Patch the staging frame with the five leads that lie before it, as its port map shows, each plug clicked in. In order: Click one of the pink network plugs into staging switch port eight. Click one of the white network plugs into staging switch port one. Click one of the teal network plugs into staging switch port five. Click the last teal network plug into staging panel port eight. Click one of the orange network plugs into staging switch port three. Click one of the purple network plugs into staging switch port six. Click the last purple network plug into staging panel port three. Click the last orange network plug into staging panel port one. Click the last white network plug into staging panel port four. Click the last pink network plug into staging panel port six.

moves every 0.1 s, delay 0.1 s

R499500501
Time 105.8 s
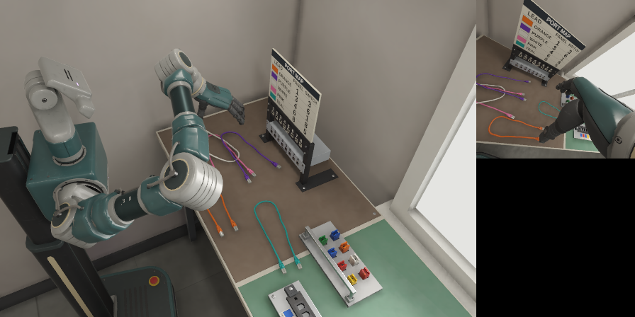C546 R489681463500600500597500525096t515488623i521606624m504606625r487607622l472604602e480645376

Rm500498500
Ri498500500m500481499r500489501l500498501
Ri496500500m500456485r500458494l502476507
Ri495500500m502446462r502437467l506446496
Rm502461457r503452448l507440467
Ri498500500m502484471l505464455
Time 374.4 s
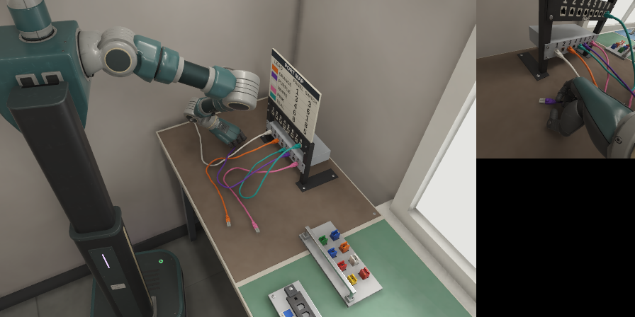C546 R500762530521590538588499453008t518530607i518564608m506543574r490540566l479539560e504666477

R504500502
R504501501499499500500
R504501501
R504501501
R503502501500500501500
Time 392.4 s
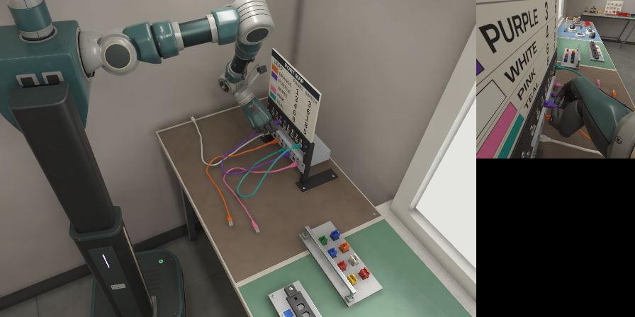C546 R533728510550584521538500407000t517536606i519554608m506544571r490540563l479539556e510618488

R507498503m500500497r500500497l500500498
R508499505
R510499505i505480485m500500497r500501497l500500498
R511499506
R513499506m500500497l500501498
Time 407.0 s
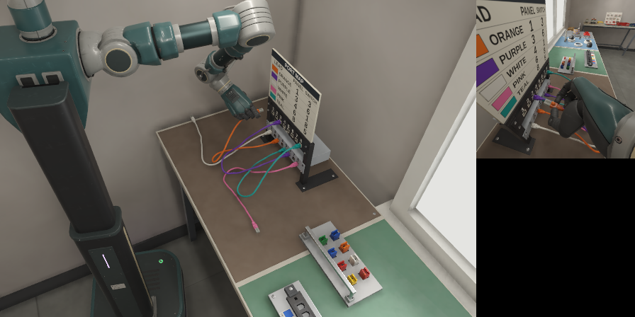C546 R518716513554582521544494411003t518534607i518557608m507545562r489543555l478542550e511619486

R504516508497487510500
R509516508498491507500t501511495i502490494m500500501l500500501
R513516508499495503500t501510495
R512512507500498501500i502491494
R508508505
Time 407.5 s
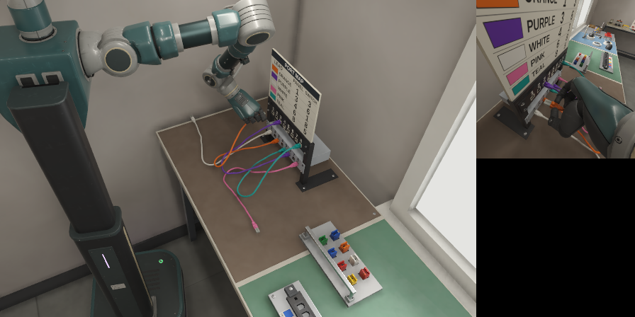C546 R521725518538589526561497421003t518534607i518557608m507545562r489543555l478542551e511619486

R505503502
R502502500
hold
R499500500
hold
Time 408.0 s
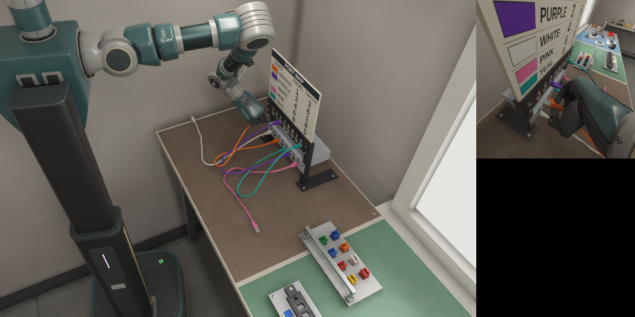C546 R524728519537589526562497421003t518534606i518557608m507545563r489543555l478542551e511622485

hold
hold
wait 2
R499499498
hold
hold
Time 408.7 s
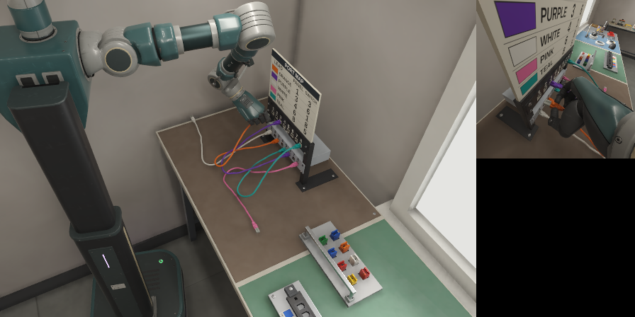C546 R524728519537589526562497421003t518534606i518557608m507545563r489543555l478542551e511622485

hold
R500499499499500501500
R502498500497499503500
R504497502496498504500
R505497503496498504500
R505497502496499504500
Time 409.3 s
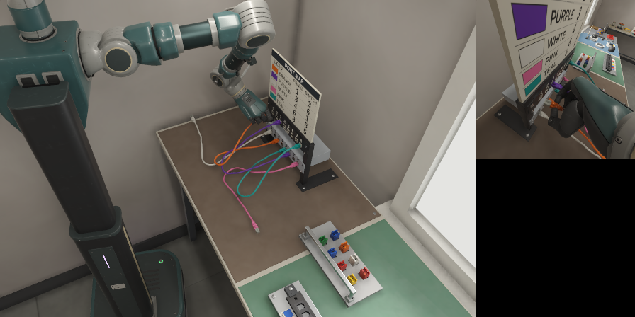C546 R525727520533592523563496423003t518534606i518557608m507545563r489543555l478542551e511620486

R505497502495498504500
R504497501
R502498500498499501500
hold
R500498498
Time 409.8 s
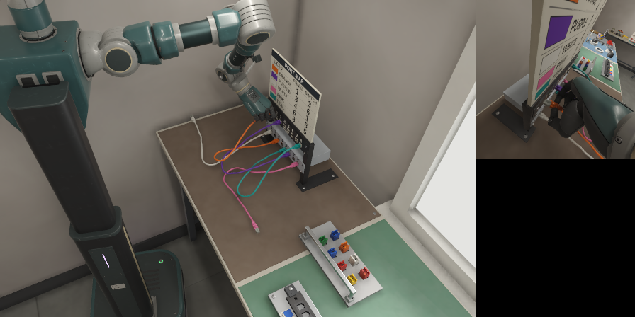C546 R528727521529594518565495424003t518534606i518557608m507545563r489543555l478542551e510618486

R500498497
R501497497
R500498498501502499500
R499499499502504497500
R499500500503505495500
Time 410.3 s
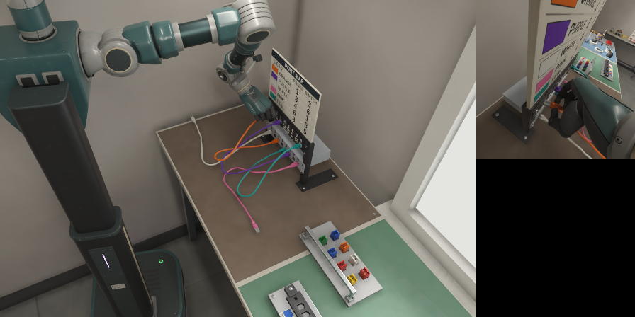C546 R528726520531593518563494423003t517534606i518558608m507545563r489543555l478542551e510618486

R499501500503505494500
R499502500504505493500
R499502501504506493500
R499502502503505494500
R500501502502503497500
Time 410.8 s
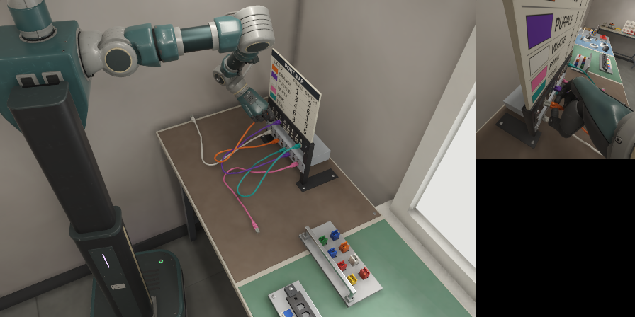C546 R528727521543588520555493417003t517534606i518558608m507545563r489543555l478542551e511626485

R501500501
R502500501
R502500501
R503500501
R503499501
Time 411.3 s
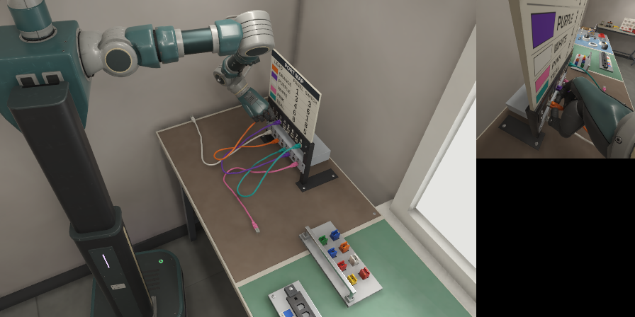C546 R530727522543588521554493416003t517534606i518558608m507545563r489543555l478542551e511627485

R503499501
R502499500
R502499500t502512494i502489493
Rt503514493i503487492
Rt503516492i503485491
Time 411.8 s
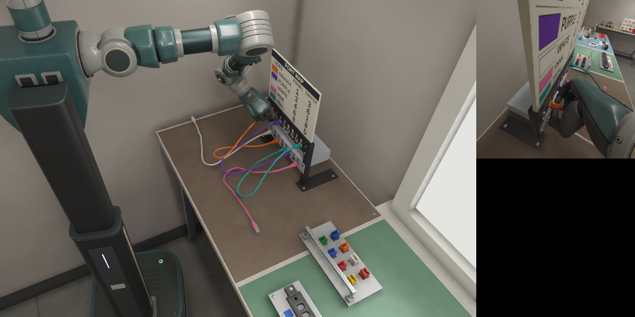C546 R531727523543588521554493416003t517534606i518557607m507545563r489543555l478542551e511627485

Rt503518490i504484489
R503499501t503521488i504481487
R504499502
R506499502
R508499503
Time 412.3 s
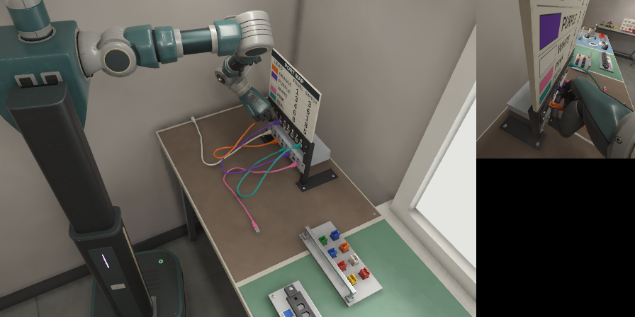C546 R531727523543588521554493416003t517534606i519557607m507545563r489543555l478542551e511627485

R509499504
R510499505
R510499504
R510499504
hold
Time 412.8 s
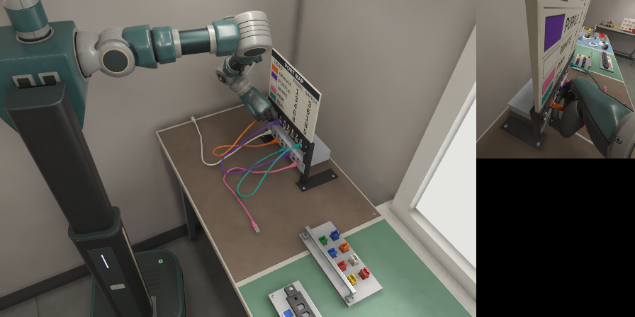C546 R531727523543588521554494416003t516534606i519557607m507545563r489543555l478542551e511627485

hold
hold
hold
R506499502
R503499501
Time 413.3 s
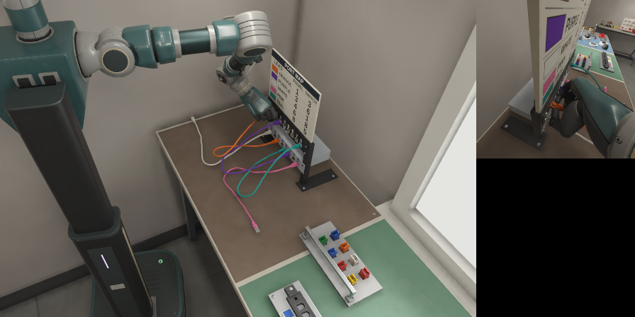C546 R531727523543588521554494416003t516534606i519557607m507545563r489543555l478542551e511627485

R501500499
R498499498
R496499497
R494500496t504521487
R494500495
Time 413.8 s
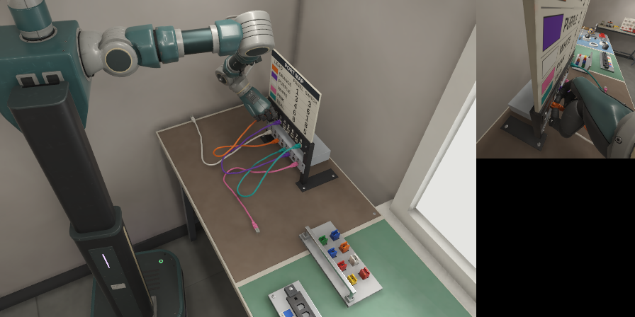C546 R531727523543588521554493416002t516534607i519557608m507545563r489543555l478542551e511627485

hold
R495499496
hold
hold
R498499498500500500500
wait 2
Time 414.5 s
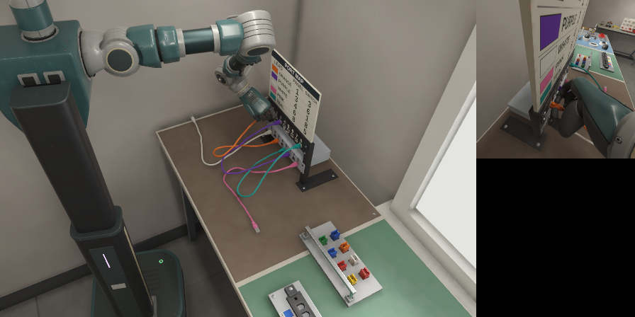C546 R531727523544588521554493416002t517534607i519557608m507545563r489543555l478542551e511627485

hold
R499499499
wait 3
Rt501516491i502486491
Rt500505498i500496498
Rt500499500i499500500
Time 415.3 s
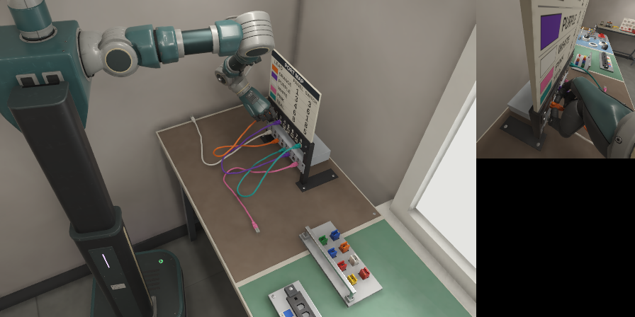C546 R531727523544588520554493416002t518534607i520557608m507545563r489543555l478542551e511627485

Rt500498500i499501500
Rt500498500i500502500
Rt500497500i500503499
hold
hold
R498498498t500501500i500502501m500499505r500498504l501498503
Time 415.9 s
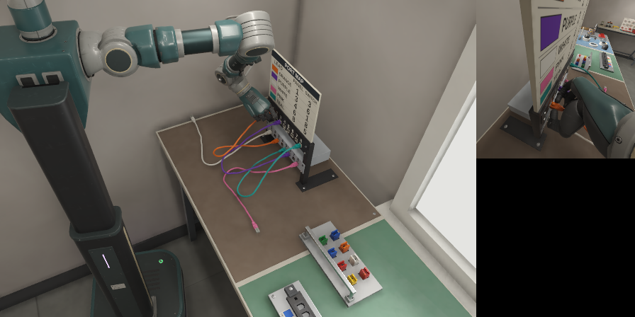C546 R531727523544588521554493416008t517530607i518561607m507545563r489543555l478542551e511627485

R494491495m500498507r500499503l500499503
R487484493500499500500t500502499m500498508r501498506l500499504
R476481495500497500500i499500499m500500506r500499504
R466484498501495501500r500500504l501500502
R458491505502492502500m500500502r500500503l501500502
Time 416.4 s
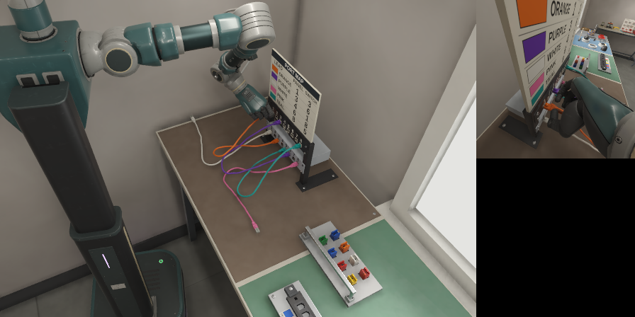C546 R526722521543588522556493417006t517531606i518562608m507543572r490541562l478540555e511621485

R453497512502490503500
R450503515502488503500m500500501r500500502l500500502
R450506516502486502500r500500502
R451512515501484502500
R453518514501483502500r500499501l501499501
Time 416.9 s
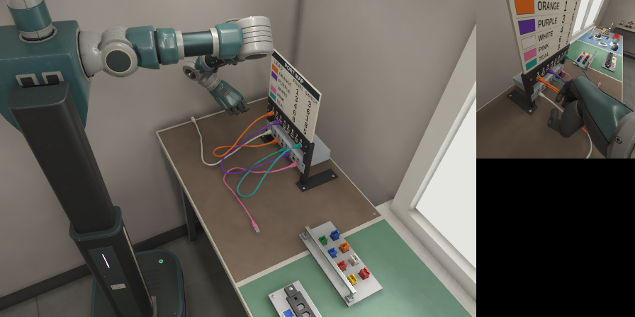C546 R500721528533588533572499431006t517532606i518562607m507543574r490541566l478540558e511638484

R455523514500482501500
R457527513500481500500
R459529513500481500500
R461530512500481501500l500500501e484532509
R466529511500483501500e486520516
